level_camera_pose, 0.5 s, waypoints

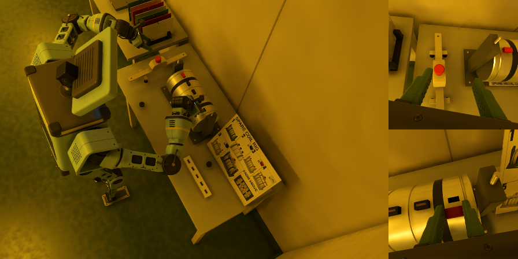R 184 1580 892, 57 76 31, 49 0 -87, 29. L -118 1497 1242, 61 77 21, 32 0 -95, 65. Base. Camera 1826, 8 90 43, 100 -9 0
R546895473557576531549500413029 L470874560561577521532500405065 B500500500

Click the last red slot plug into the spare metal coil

R553899476557576531549500413000 L470874561
